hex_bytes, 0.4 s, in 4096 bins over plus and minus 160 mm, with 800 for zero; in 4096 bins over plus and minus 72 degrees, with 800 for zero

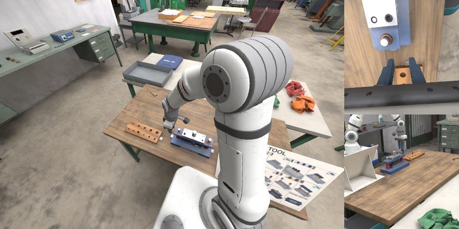R -3 612 368, 1 100 -1, -38 0 -92, 29. Base. Camera 766, 0 78 62, 100 0 0

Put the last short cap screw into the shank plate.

37A8A597A80680144DBD9800800800
